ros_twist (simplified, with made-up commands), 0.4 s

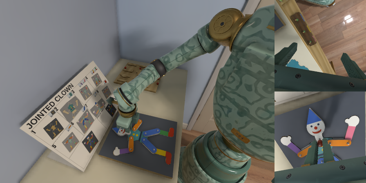R 450 -289 62, 0 -1 -100, -78 -62 0, 13. L 412 119 178, 0 0 -100, 0 100 0, 110. Base. Camera 596 7 603, -39 -61 -69, -85 53 1

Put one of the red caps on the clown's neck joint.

right_twist: {linear: {x: 0.004, y: 0.001, z: -0.017}, angular: {x: 0.00, y: 0.00, z: 0.00}}
right_gripper: {position: 0.000}
left_twist: {linear: {x: 0.000, y: 0.000, z: 0.000}, angular: {x: 0.00, y: 0.00, z: 0.00}}
left_gripper: {position: 0.110}
cmd_vel: {linear: {x: 0.000, y: 0.000}, angular: {z: 0.000}}
